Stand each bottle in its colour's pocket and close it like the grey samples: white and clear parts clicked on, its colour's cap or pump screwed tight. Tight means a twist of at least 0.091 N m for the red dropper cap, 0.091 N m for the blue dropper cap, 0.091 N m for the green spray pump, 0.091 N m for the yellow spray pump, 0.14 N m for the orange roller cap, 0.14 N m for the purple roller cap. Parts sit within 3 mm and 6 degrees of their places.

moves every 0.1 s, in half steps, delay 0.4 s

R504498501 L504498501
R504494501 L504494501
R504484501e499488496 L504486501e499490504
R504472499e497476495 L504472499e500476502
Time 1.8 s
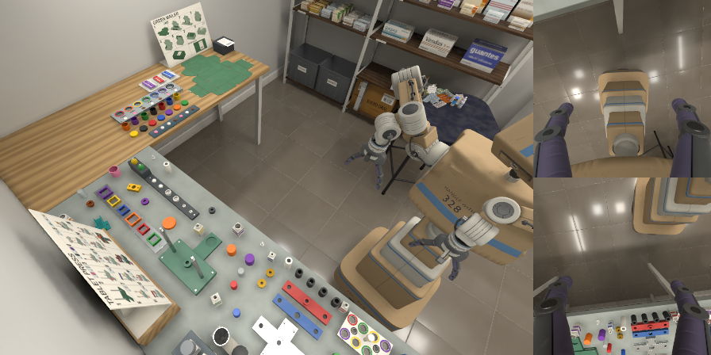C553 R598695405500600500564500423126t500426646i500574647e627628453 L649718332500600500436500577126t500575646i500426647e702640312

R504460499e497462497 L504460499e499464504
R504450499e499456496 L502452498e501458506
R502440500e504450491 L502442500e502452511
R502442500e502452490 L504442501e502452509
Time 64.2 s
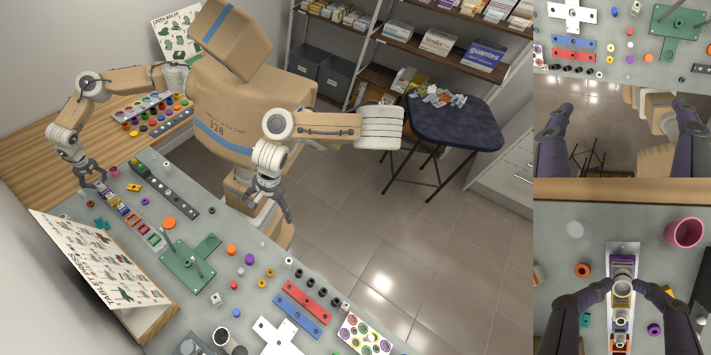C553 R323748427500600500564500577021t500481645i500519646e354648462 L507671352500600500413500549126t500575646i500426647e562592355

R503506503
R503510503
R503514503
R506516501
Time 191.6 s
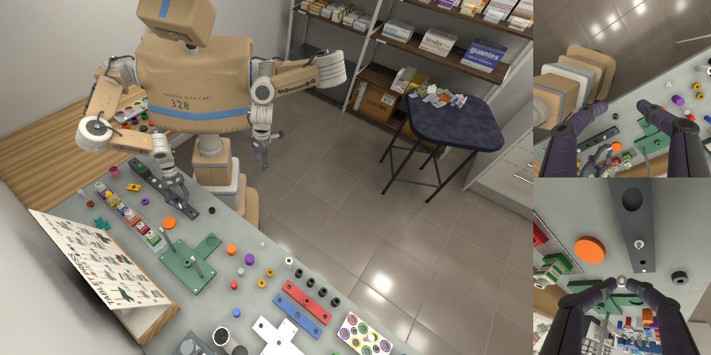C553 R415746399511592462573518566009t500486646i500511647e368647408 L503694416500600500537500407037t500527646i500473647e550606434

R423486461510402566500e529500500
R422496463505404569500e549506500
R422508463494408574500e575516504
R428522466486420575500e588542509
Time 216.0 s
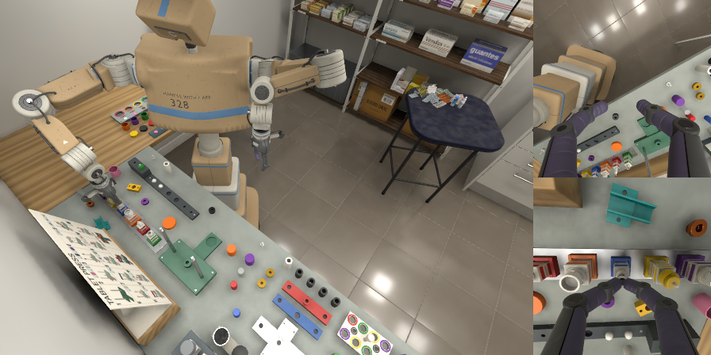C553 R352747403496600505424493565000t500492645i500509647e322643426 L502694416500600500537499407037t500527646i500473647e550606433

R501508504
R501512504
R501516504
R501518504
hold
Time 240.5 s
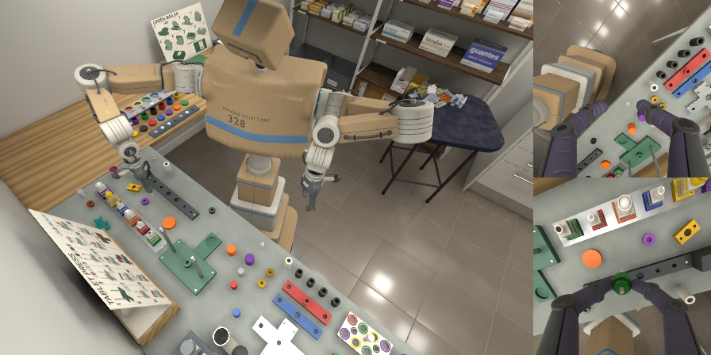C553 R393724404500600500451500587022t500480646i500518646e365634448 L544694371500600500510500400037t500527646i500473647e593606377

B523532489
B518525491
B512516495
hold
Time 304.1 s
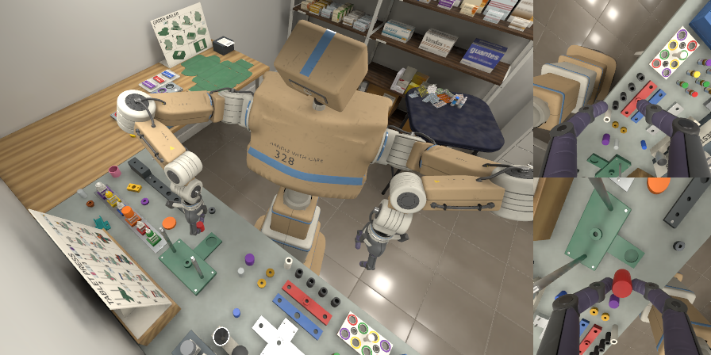C553 R447715362500600499509501600020t500482646i500518646e418620396 L579694327500600500503500400037t500527646i500473647e630605327

R383530540500476502500e481548569
R379534529500490502500
R373536517
R376536506e498528491
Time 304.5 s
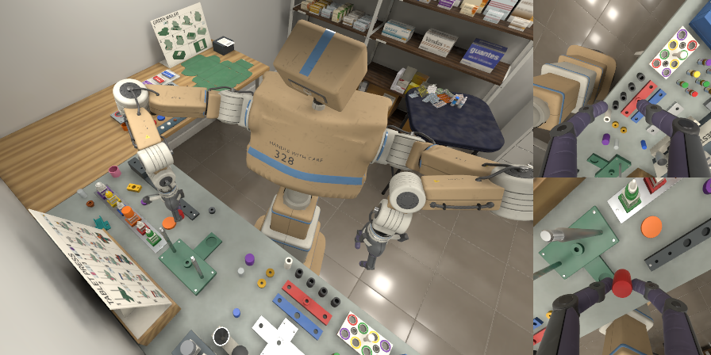C553 R423721377501600500470500595020t500482646i500518646e406628423 L579694327500600500503500400037t500527646i500473647e630605327

R382540499e501530469
R392544497e504534454
R419542497e502532455
R451538498
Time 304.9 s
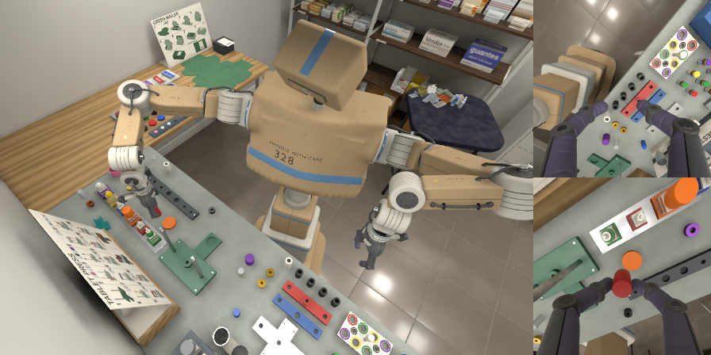C553 R400728381501600500466500594020t500482646i500518646e405634429 L579694327500600499503499400037t500527646i500473647e630605327

R480522496
hold
R502498498
hold
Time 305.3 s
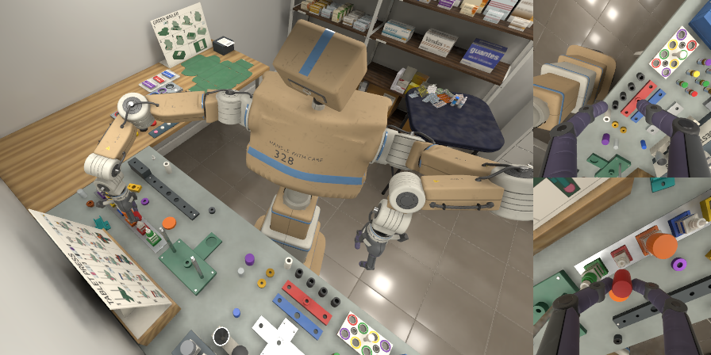C553 R380737382501600500466500594020t500482646i500518646e405641423 L579694327500600499503499400037t500527646i500473647e630605327

R504500501
R504510499
R503522497
R502530498
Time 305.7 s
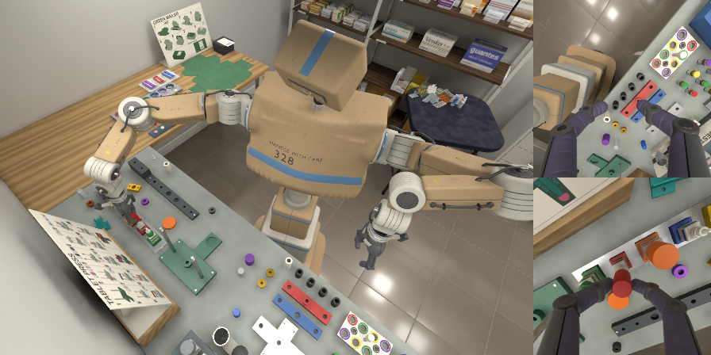C553 R378740381500600500466500594020t500482646i500518646e405643421 L579694327500600499503499400037t500527646i500473647e630605327

R502530500500500500500
R503520503
hold
hold
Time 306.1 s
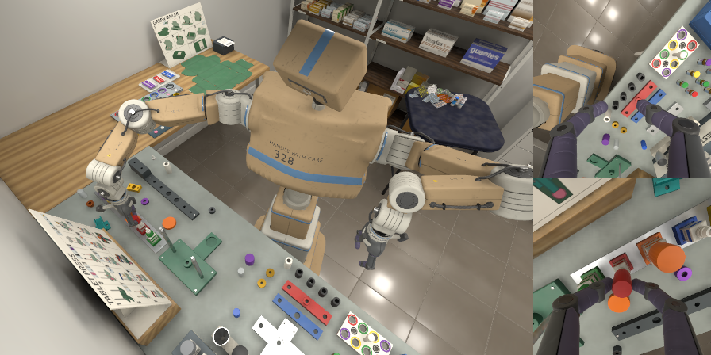C553 R378743381500600500466500594020t500482646i500518646e405644419 L579694327500600499503499400037t500527646i500473647e630605327

hold
R502496500500548500500t500515494i500480492
R502496500500596500500t500519492i500474489
R502498502502622500500i500473488
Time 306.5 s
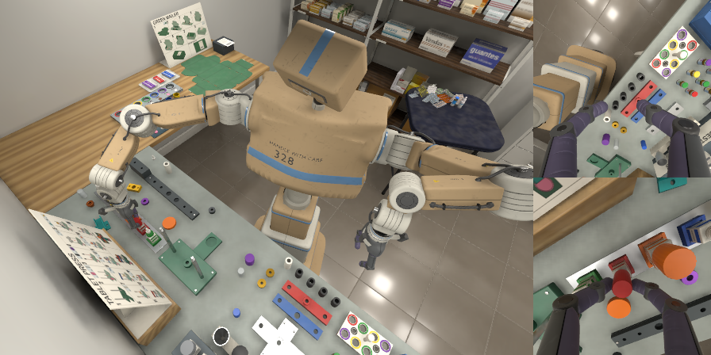C553 R378747381500600500466500594020t500482646i500518646e406646418 L579694327500600499503499400037t500527646i500473647e630605327

R503498505502626500500t500519492
R503496503502624500500
R503496503502624502500
R503498503500626502500
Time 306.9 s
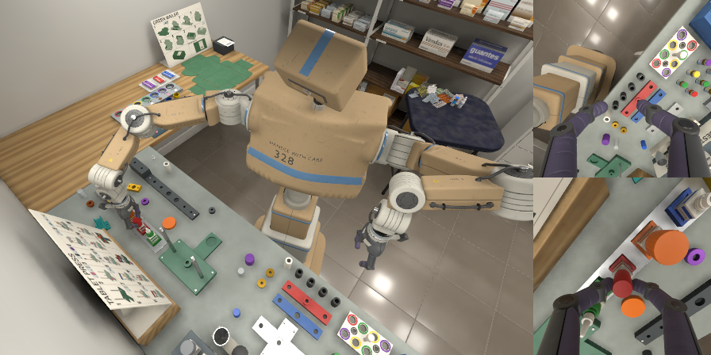C553 R378747380501600500507500600019t500483645i500518646e406648418 L579694327500600499503499400037t500527646i500473647e630605327

R503498503500626502500
R503496503500624500500
R504496501500624500500
R504496501502624500500
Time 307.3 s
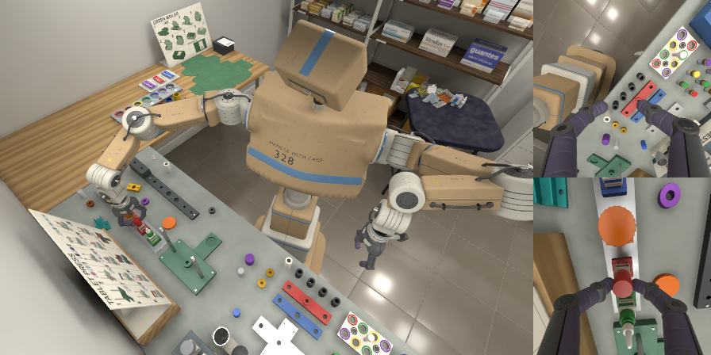C553 R378747381500600501581499558019t500483645i500518646e406650419 L579694327500600499503499400037t500527646i500473647e630605327

R504496501502626500500
R504498501502624500500e504506493
R503498503500624502500
R504496501500622502500
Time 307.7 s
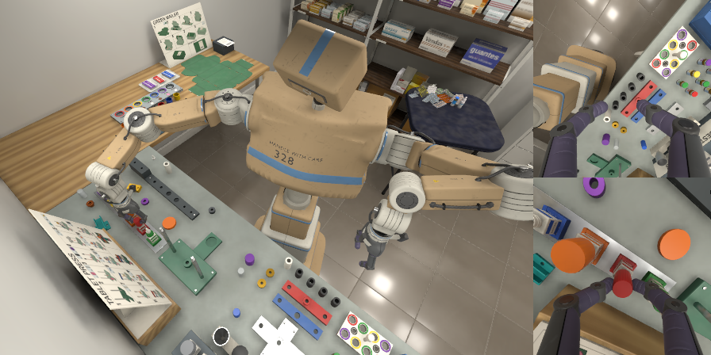C553 R378747381501600500597499475019t500483645i500518646e406653420 L579694327500600499503499400037t500527646i500473647e630605327

R503496503500622500500
R504496501500626500500
R504496501502624500500
R504496499502626500500
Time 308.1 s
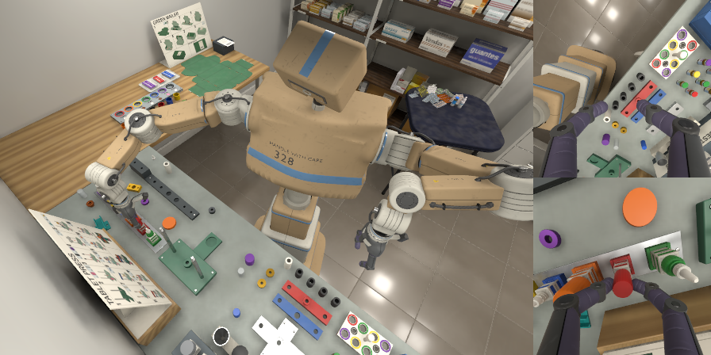C553 R379747381500600500543500410019t500483645i500518646e406654420 L579694327500600499503499400037t500527646i500473647e630606327

R504496501500622500500
R504498501500622502500
R502496502500618502500t500514494i500479492
R502496500500576500500t500505498i500492498
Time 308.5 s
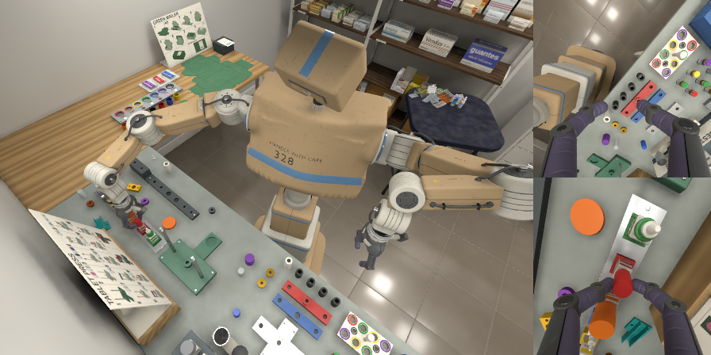C553 R379747381501600501458501409019t500483645i500518646e406657421 L579694327500600499503499400037t500527646i500473647e630606327

R502494500500532500500t500499500i500501500
R504494501t500497500i500503500
R504494501500492502500t500496500i500504500
R503496503500450500500e501490494
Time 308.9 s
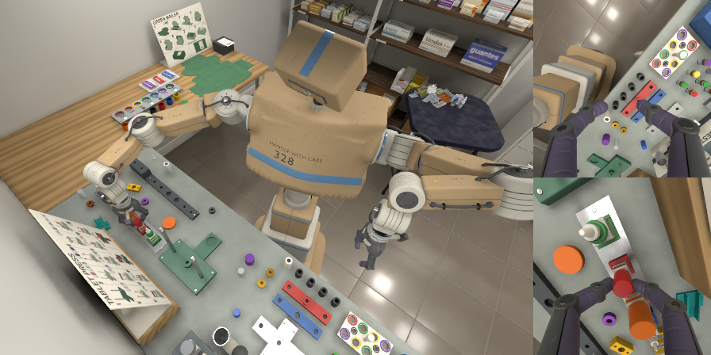C553 R379748381501600500405501469019t500483645i500518646e407659421 L579694327500600499503499400037t500527646i500473647e630606327

R503496503500406500500
R503496503498380500500t500499500
R503498503498376500500t500499500
R503496503500378500500
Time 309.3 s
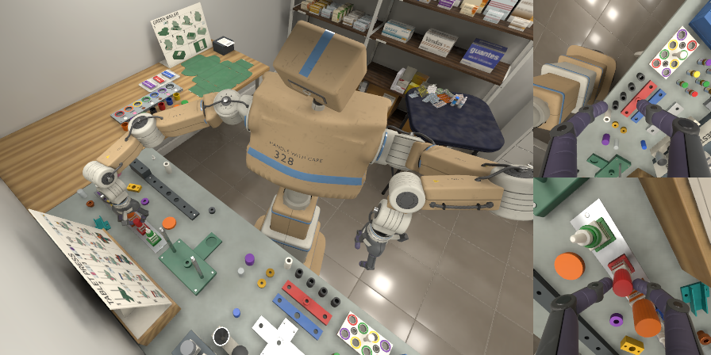C553 R379747380500600500405500470026t500479646i500522647e407659421 L579694327500600499503499400037t500527646i500473647e630606327

R503496503500374500500t500499500
R503496503500374500500
R502496502498378500500
R502496502498378500500
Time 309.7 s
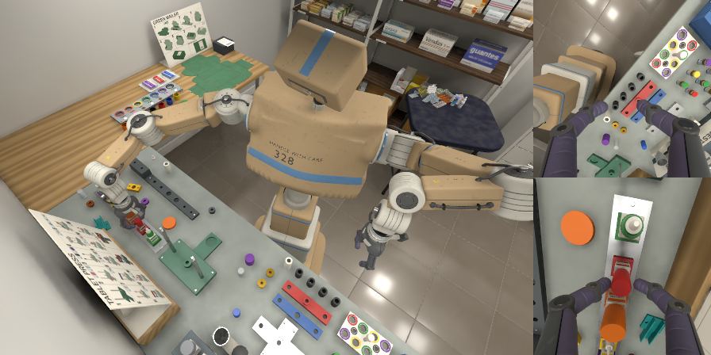C553 R379747381500600500466500406029t500477646i500523647e407657421 L579694327500600499503499400037t500527646i500473647e630605327

R503496503500376500500e500486492
R503496503500376500500
R502496500500378500500
R502496500498378500500
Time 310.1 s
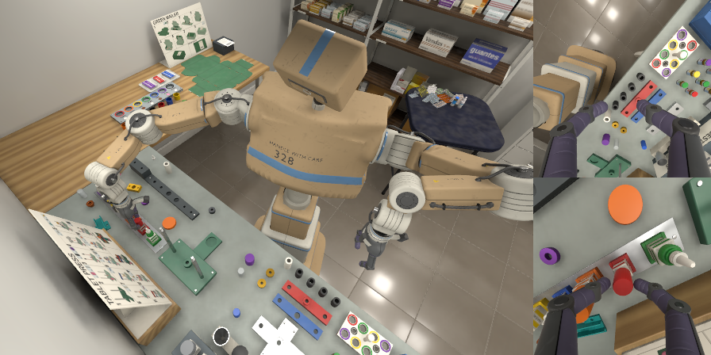C553 R379747381501600500551500414030t500477646i500523647e406655421 L579694327500600499503499400037t500527646i500473647e630605327

R502496502498376500500
R502496502500376500500
R502496500500378500500
R504496499498374500500
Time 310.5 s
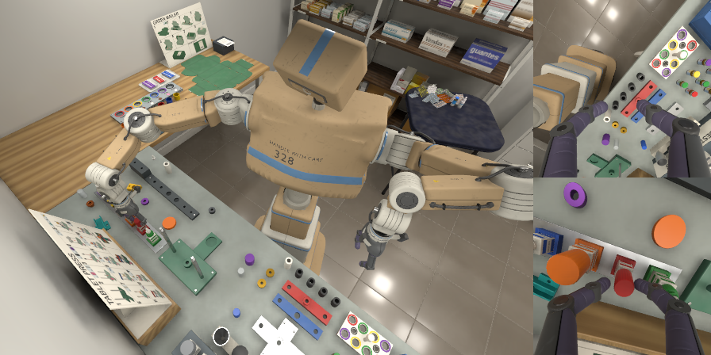C553 R378747381500600500596500473030t500477646i500523647e406653420 L579694327500600499503499400037t500527646i500473647e630605327

R502496500498374500500
R503496503500376500500e503482488
R502496500500376500500
R504496501498378500500
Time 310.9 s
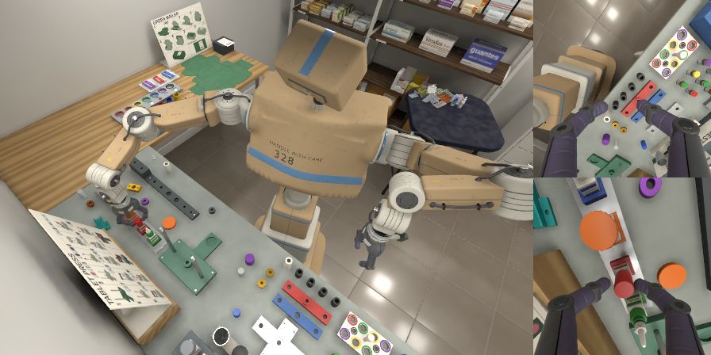C553 R378747381501600500583499556030t500477646i500523647e406651419 L579694327500600499503499400037t500527646i500473647e630605327

R504496501498382500500
R504496501498424500500
R504496501500470500500
hold
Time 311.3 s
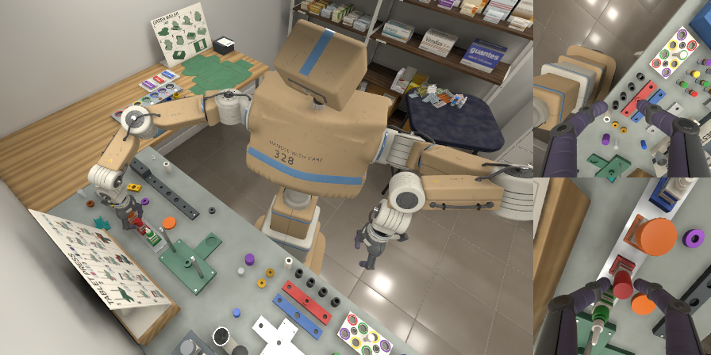C553 R378747381501600501510499599030t500477646i500523647e406648418 L579694327500600499503499400037t500527646i500473647e630605327

hold
hold
hold
R504496501
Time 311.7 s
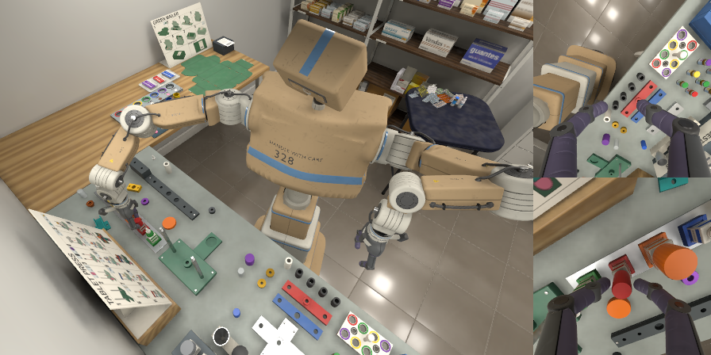C553 R379747381501600500466500594030t500477646i500523647e406647417 L579694327500600499503499400037t500527646i500473647e630605327

R506494499
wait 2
R503496503
hold
Rt500504501i500494500
R503498503
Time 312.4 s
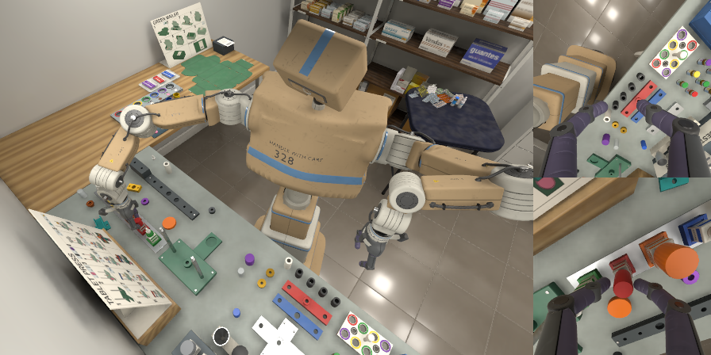C553 R379747380501600501466500594030t500477646i500523647e406647417 L579694327500600499503499400037t500527646i500473647e630605327

R503498505t500505500
Rt500506500i500494500
R503496503500518500500t500507498i500491497
R504498501500562502500t500513495i500480492
R503498503500602502500t500519491i500470485
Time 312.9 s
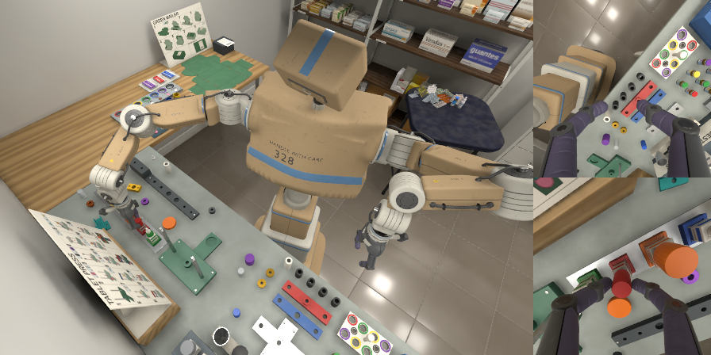C553 R379747381501600501466500594023t500479647i500519647e406647417 L579694327500600499503499400037t500527646i500473647e630605327

R503498503500622500500t500519491
R502496502500624500500t500520491i500470485
R502496500502626500500
R504496501502624500500
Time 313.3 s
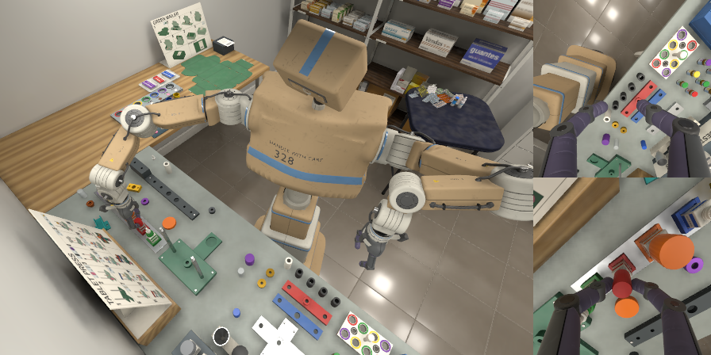C553 R379748381500600500493500600020t500482646i500518647e406647418 L579694327500600499503499400037t500527646i500473647e630605327

R504498501502622500500
R503498503500624502500
R503496503500626502500
R503496503500626500500
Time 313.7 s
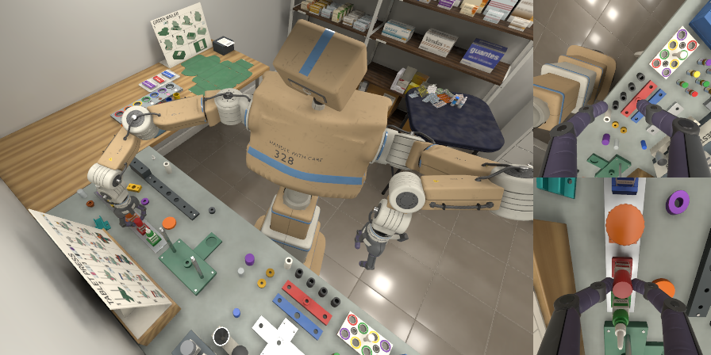C553 R379748381501600500572499570019t500483646i500518647e406650419 L579694327500600499503499400037t500527646i500473647e630605327

R502496500500626500500e502506492
R502496500502624500500
R504496501502624500500
R503498503500624500500
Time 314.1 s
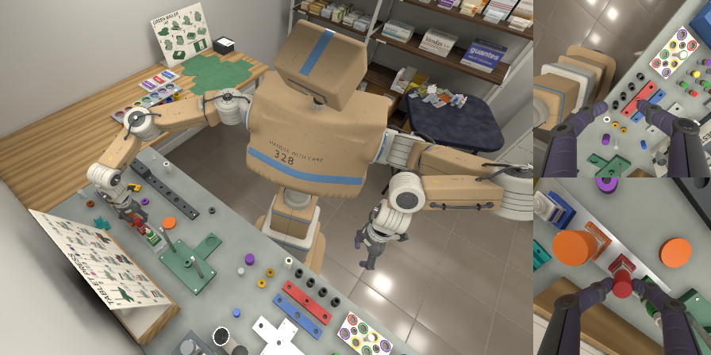C553 R379748381500600500598500479019t500483646i500518647e406653421 L579694327500600499503499400037t500527646i500473647e630605327

R503498503500626500500
R503496503502624500500
R504496501502624500500
R504496501502624502500
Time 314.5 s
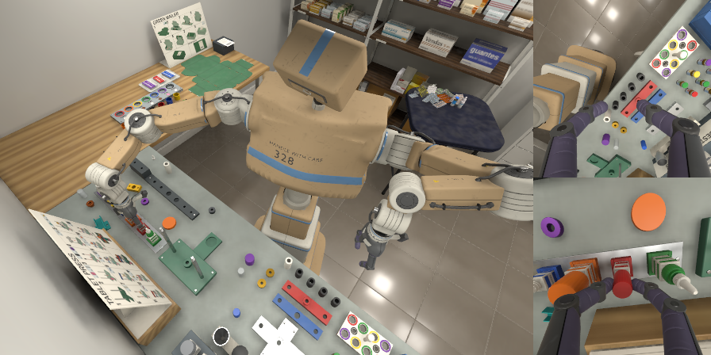C553 R379748381501600500556500417019t500483646i500518647e406654420 L579694327500600500503500400037t500527646i500473647e630605327

R502496502500622502500
R503496503500624500500
R503498503500624500500
R504496501502606500500t500512495i500481492e504504491
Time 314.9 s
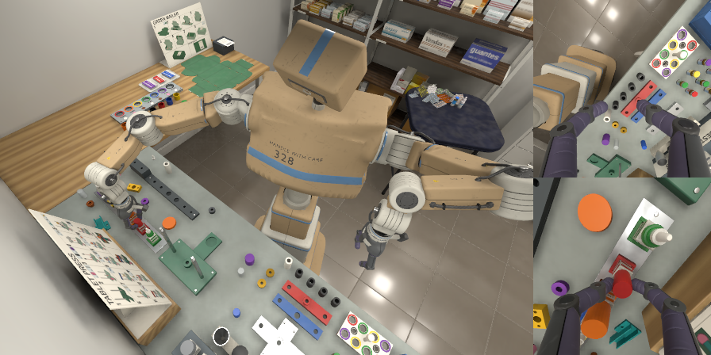C553 R379748381501600500473501404019t500483646i500518647e407657420 L579694327500600499503499400037t500527646i500473647e630605327

R503494503500560500500t500502499i500496499
R504494501500522500500t500498500i500502500
Rt500497500i500504500
R504496501500482500500t500495500i500505500
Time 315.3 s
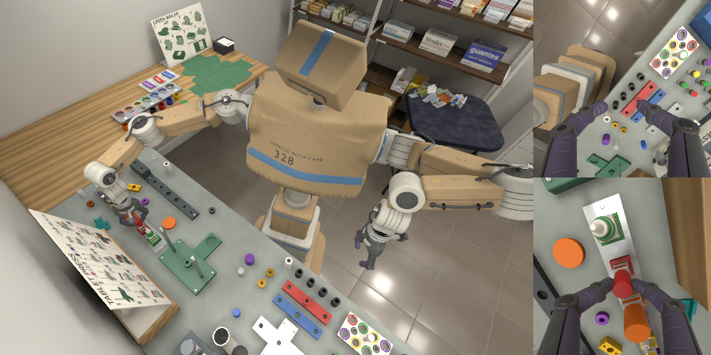C553 R379748381501600500409501458019t500483646i500518647e407659421 L579694327500600499503499400037t500527646i500473647e630605327

R502496502500438500500t500495500i500505500
R502496502498398500500t500497500i500503500
R504496501498378500500i500501500
R504496501498378500500
